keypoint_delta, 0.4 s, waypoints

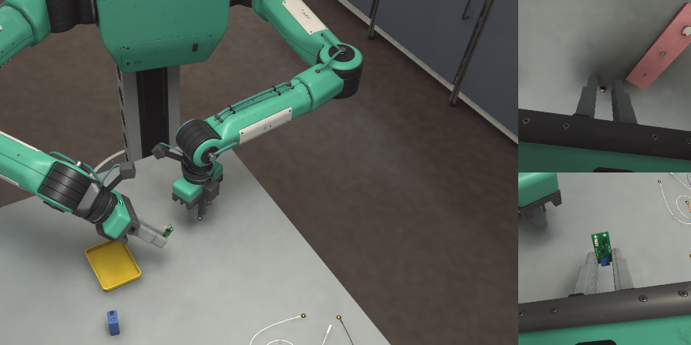R -116 942 726, 75 66 3, 34 -34 -88, 19. L -48 1012 854, 0 100 0, 58 0 82, 19. Camera 1030, 6 71 70, 100 -9 0

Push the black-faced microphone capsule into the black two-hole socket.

R500500500507493484494506517 L500506499
